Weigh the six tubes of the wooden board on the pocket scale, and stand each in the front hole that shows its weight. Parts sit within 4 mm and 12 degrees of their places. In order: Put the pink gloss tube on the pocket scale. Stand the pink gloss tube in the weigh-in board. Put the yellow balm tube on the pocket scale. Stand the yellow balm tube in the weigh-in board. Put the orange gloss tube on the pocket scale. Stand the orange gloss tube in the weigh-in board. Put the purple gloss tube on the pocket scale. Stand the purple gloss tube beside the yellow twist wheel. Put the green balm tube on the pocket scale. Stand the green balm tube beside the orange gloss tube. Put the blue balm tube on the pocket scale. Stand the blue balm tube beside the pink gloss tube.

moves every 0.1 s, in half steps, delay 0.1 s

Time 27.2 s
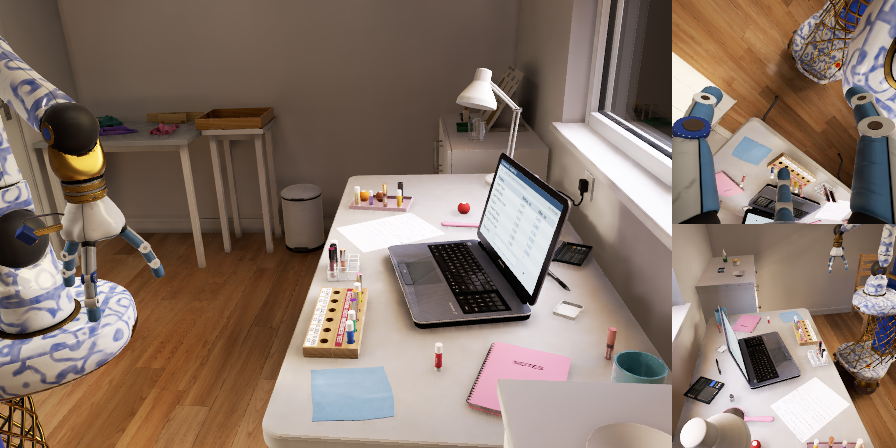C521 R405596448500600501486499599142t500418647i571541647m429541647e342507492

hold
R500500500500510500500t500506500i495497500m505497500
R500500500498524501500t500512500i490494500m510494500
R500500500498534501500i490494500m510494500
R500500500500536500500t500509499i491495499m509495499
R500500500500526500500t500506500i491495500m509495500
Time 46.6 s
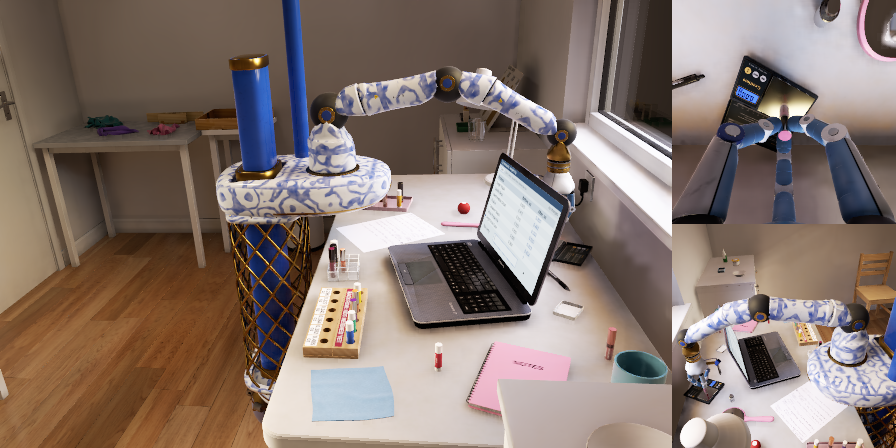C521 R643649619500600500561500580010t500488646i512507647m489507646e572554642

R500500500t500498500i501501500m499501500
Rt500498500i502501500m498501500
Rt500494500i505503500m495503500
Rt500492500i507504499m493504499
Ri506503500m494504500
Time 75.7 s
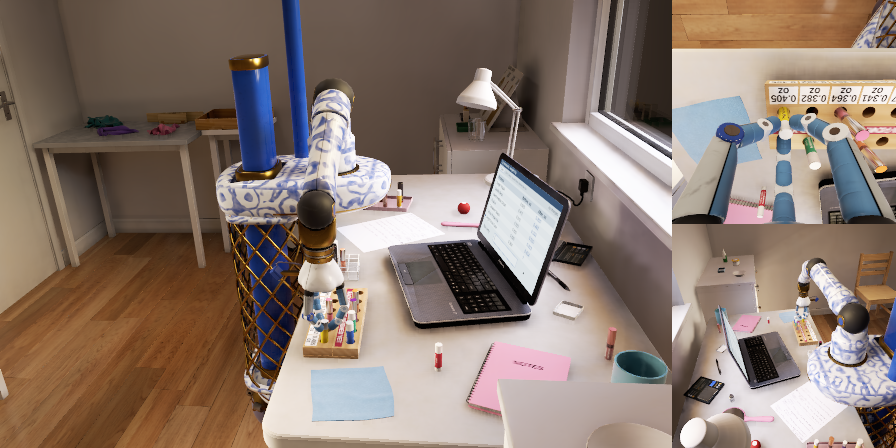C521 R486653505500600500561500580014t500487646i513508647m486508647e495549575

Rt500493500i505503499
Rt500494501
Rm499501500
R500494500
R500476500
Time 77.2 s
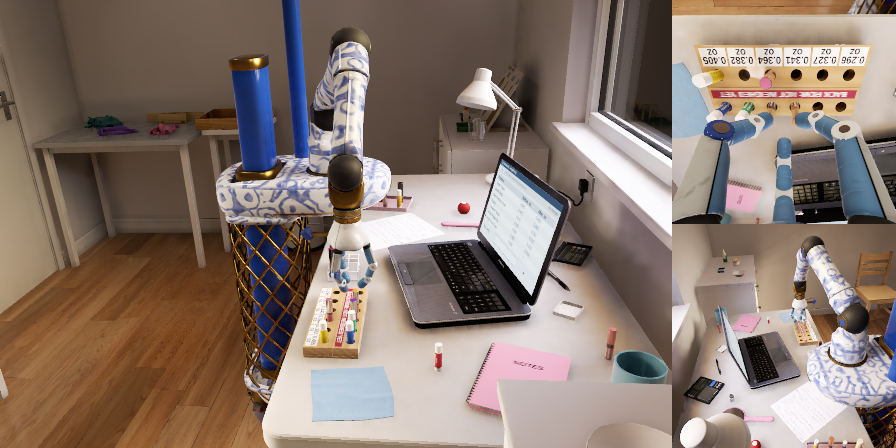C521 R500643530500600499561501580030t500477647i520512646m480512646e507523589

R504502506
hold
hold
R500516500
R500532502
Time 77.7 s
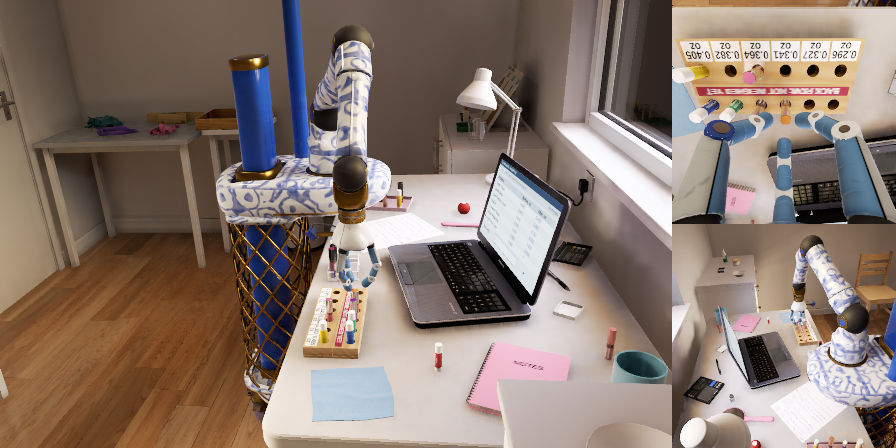C521 R503645533500600500561500580030t500477647i520512646m480512646e507522590

R500536500
R500532502
R500518502
hold
hold
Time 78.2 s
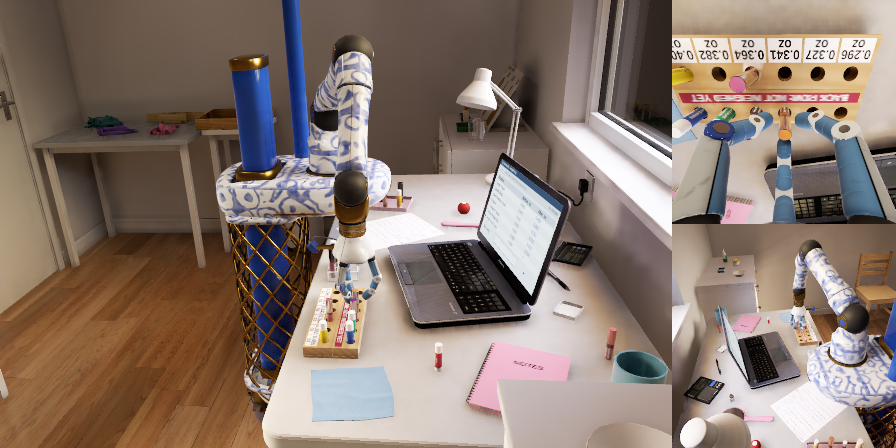C521 R503652534500600500561500579030t500477647i520512646m480512646e507527586

Rt500503500i498499500m502499500
Rt500505500i497498500m504497500
Rt500505500
Rt500505500i496497500m504497500
Rt500505500m504498500
Rt500505500i496498500m504498500
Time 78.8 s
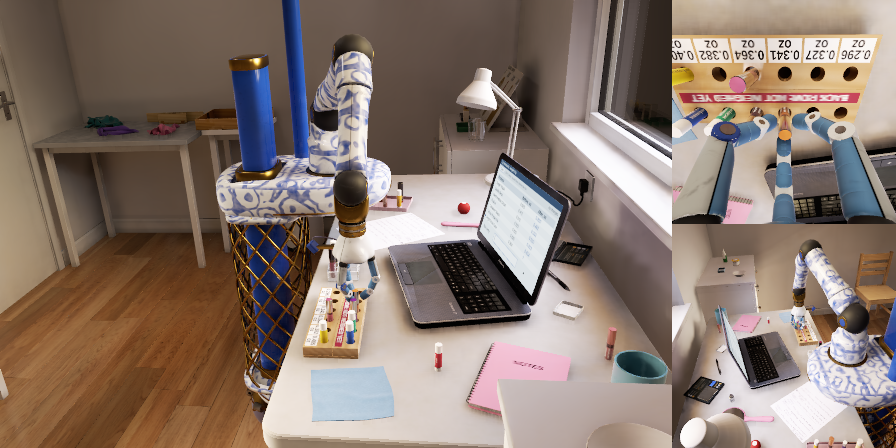C521 R503652534500600500561500579020t500483647i516509646m484509647e507527586

Rt500505500i496498500m504498500
Rt500505500i496498500m504498500
Rt500501500i496497500m502499500
Rt500504498i495497497m506496497
Rt500509495i489493493m512493493
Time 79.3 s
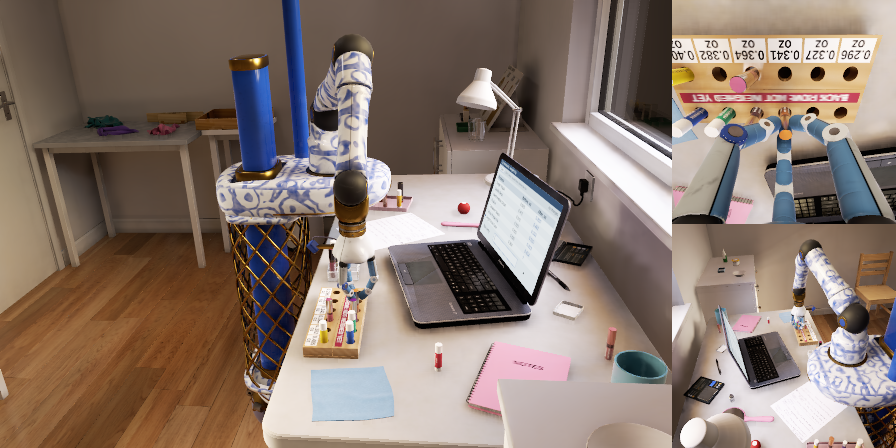C521 R503652534500600500561500579012t500487647i513507647m487507647e507527586

Rt500514492i484491489m517490489
R500496500
R500480500i485492491m516491490
R500460500
R500436502
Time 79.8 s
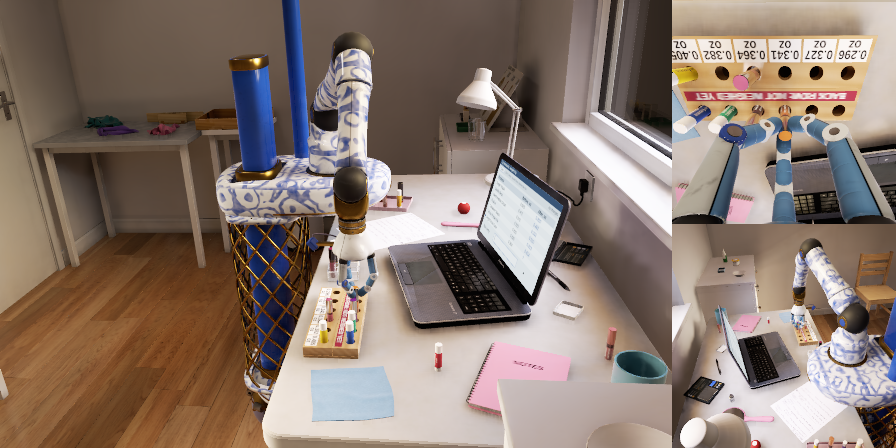C521 R503649534500600500561500579009t500489646i512507646m489506646e507525587

R506418508e509450540
R521420532
R537434557
R549458573
R556480583
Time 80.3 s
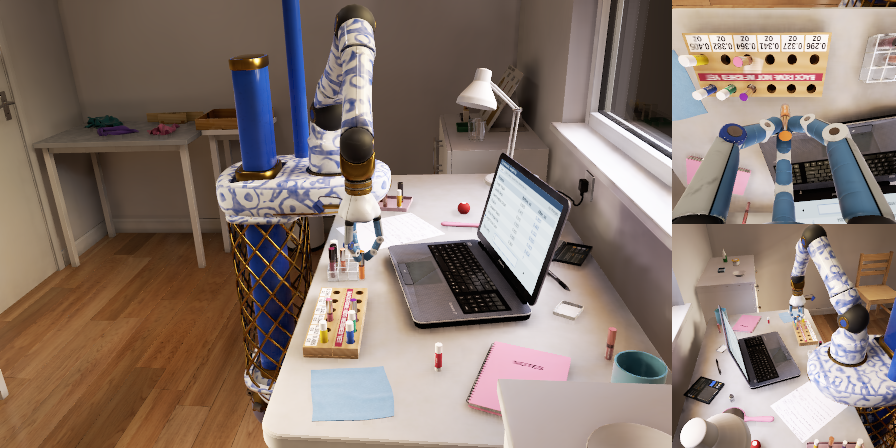C521 R508630542500600499561501579009t500489646i512507646m489506646e509511599

R560494587
R558498589
R558500589
R560500589
R560500587
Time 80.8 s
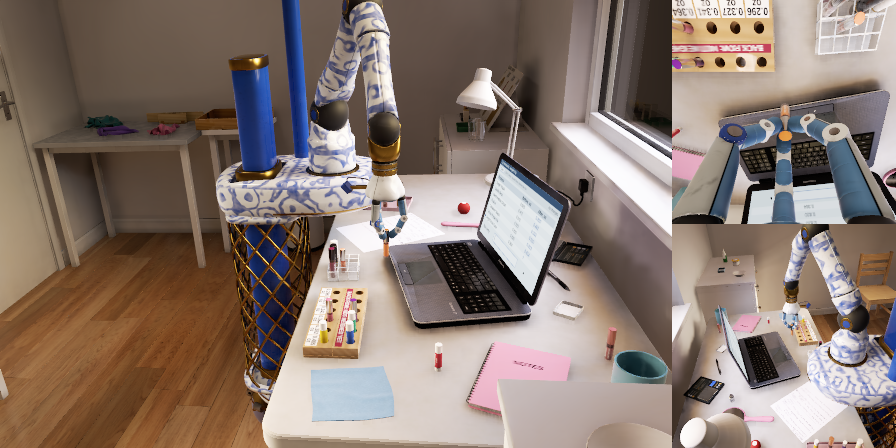C521 R524628567500600499561501579009t500489646i512507646m489506646e515502615

R558500587
R558500587
R558500587e521488550
R558500587e521490550
R558500587e517492548
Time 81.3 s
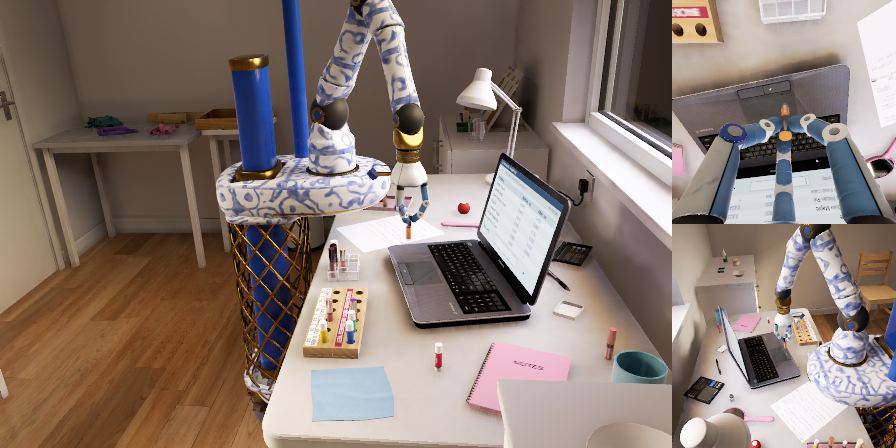C521 R541628591499600500561501579009t500489646i512507646m489506646e521497629

R556500587e517494546
R558500587
R560500587
R560500585500500498500
R562502585
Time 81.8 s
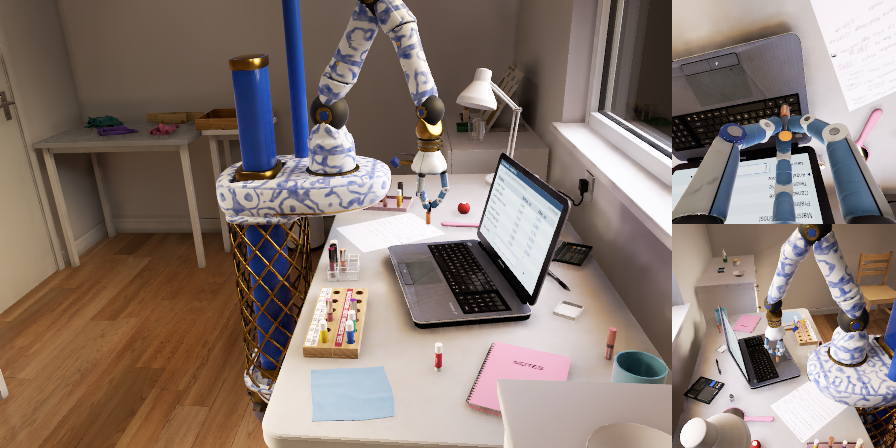C521 R557629615499600499561501579009t500489646i512507646m489506646e526496642

R564502585
R564502583
R566502581
R567504579
R569504577
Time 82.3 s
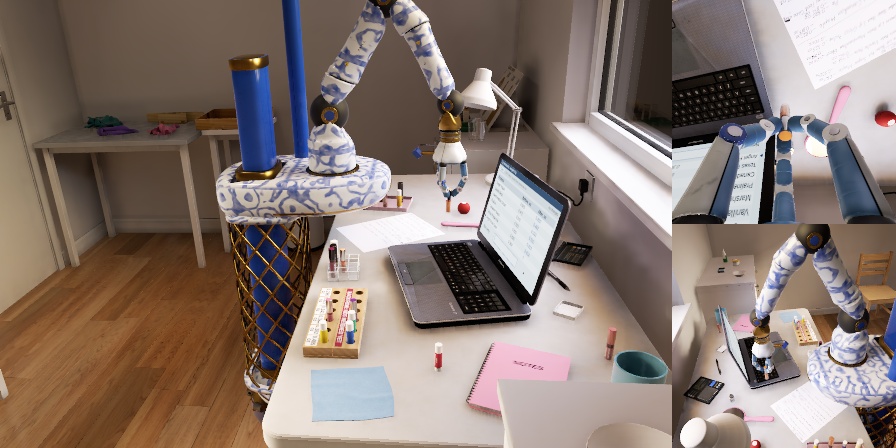C521 R575629638499600499561501579009t500489646i512507646m489506646e533498655

R573504573
R577506569e537530543
R587508556
R595508540
R600510516
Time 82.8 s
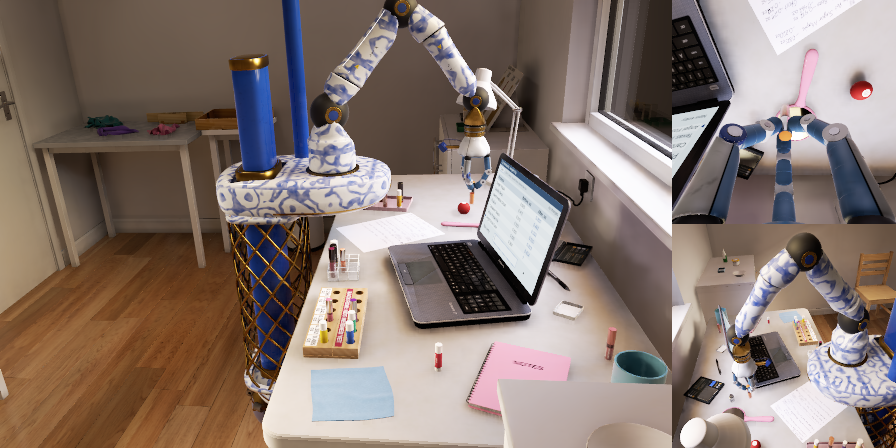C521 R597631657499600499561501579009t500489646i512507646m489506646e543506666

R602510496
R602510480
R601510468t500511494i485493491
R599510458
R593510448
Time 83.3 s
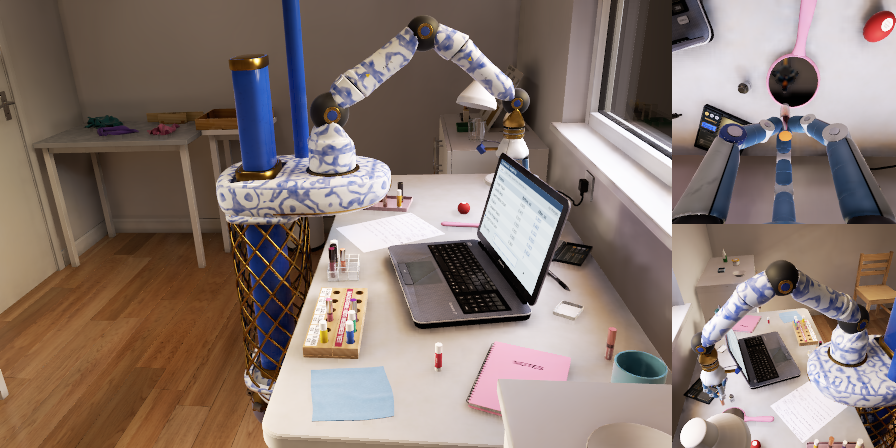C521 R625634654499600500561501580009t500489646i512507646m489506646e558522665

R579510431
R564510415
R538510401
R516512396e515538448
R504524406
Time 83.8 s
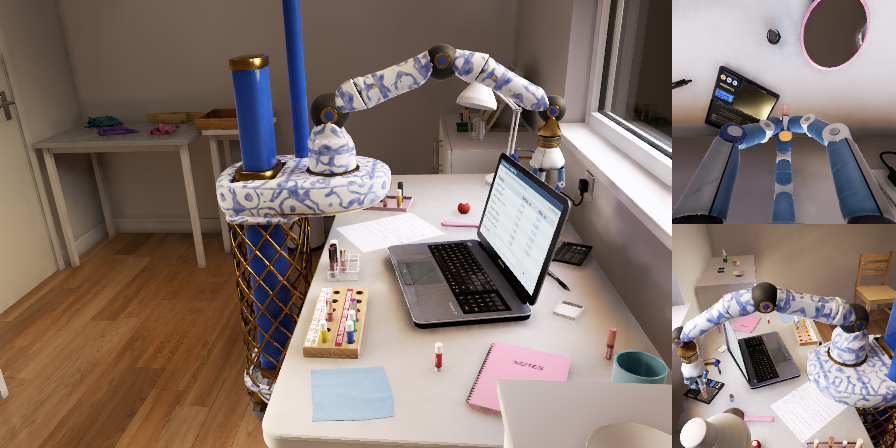C521 R641637633499600500561500580009t500489646i512507646m489506646e569540652

R501536426
R501540456
R500536484
R500520496
hold
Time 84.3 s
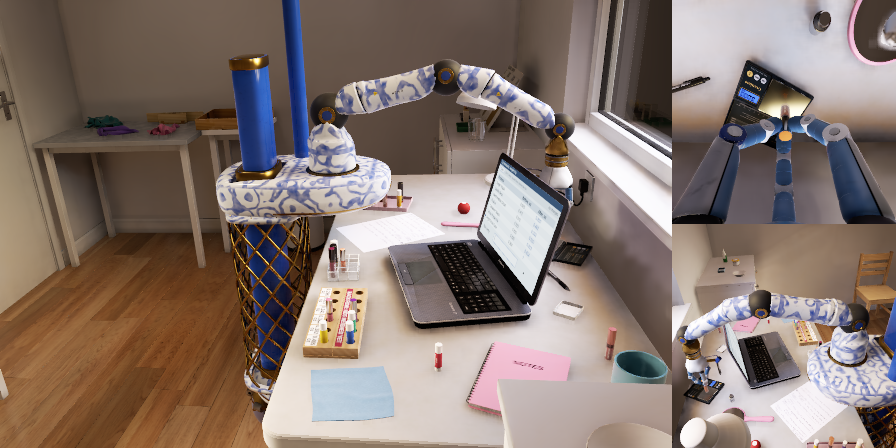C521 R642646620500600501561500580009t500489646i512507646m489506646e571550644

hold
hold
R500508502
R500516502
R500516500
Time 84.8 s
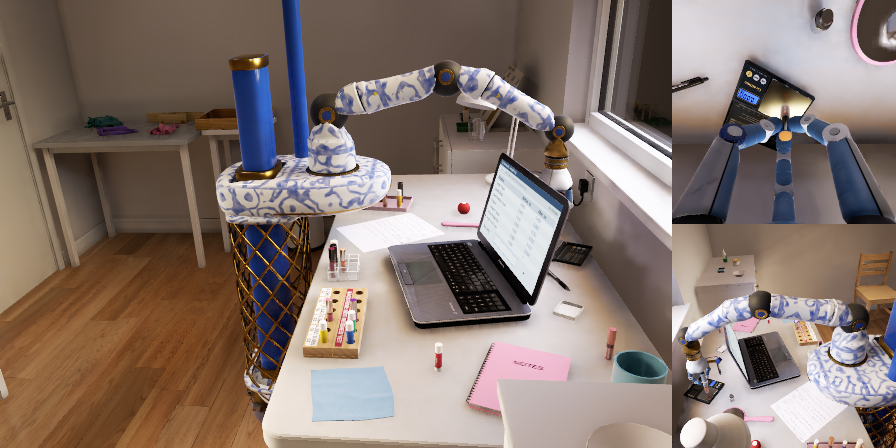C521 R642648620500600500561500580009t500489646i512507646m489506646e571550644

R500510500t500508496i489494494m513494493
R500506500t500503499i496498498m505498498
Rt500499500i501500500m499500500
Rt500499500i501501500m499500500
Rt500498500i501501500m498501500
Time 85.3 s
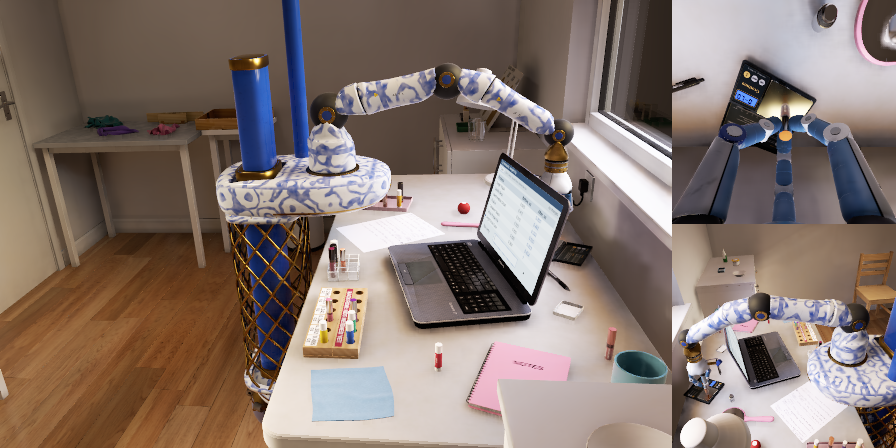C521 R642650620500600500561500580012t500488647i513508646m487507647e572552643

Rt500498500i502501500m498501500
Rt500493500i505503500m495503500
Rt500490500i508504500m493504500
Rt500492500i505503500
hold
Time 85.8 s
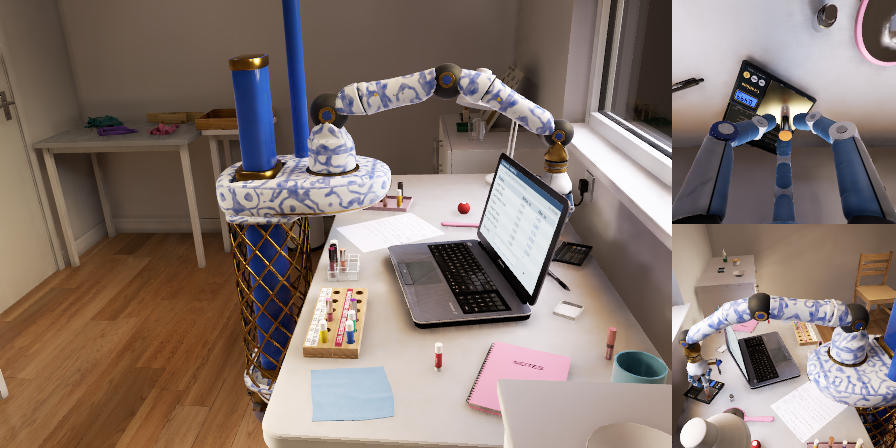C521 R642650620500600500561500580026t500479647i519511646m482510647e572552643

hold
hold
hold
hold
hold
